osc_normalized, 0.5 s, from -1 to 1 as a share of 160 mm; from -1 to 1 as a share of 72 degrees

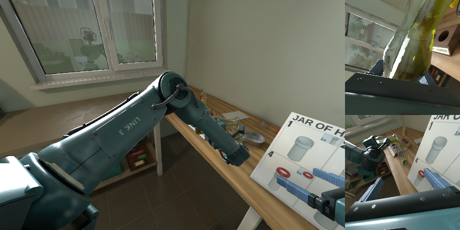R 469 -142 181, 69 61 -40, 66 -75 0, 110. L 617 168 170, 69 72 -5, 6 -12 -99, 73. Base. Head 30 30. Camera 108 45 499, 75 43 -50, 50 -87 0

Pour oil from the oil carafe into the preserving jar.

[0.000, 0.000, 0.000, 0.000, 0.000, 0.000, -1.00, 0.000, 0.000, 0.050, 0.041, 0.016, 0.000, -0.15, 0.000, 0.000, 0.000, 0.000, 0.000]
